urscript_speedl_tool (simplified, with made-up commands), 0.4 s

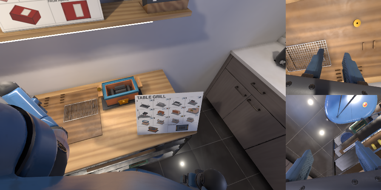R 242 750 17, 0 100 0, -97 0 23, 94. L -610 672 361, 0 100 0, -100 0 8, 42. Base. Camera 1739, 0 81 59, 100 0 0

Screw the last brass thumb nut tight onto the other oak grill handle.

right: speedl(in_tool([0.000, 0.000, 0.000, 0.00, 0.00, 0.00]), a=5)
right: rq_move(0)
left: speedl(in_tool([0.131, 0.160, -0.003, -0.01, 0.02, -1.45]), a=5)
left: rq_move(140)
set_base([0.000, 0.000, 0.000])
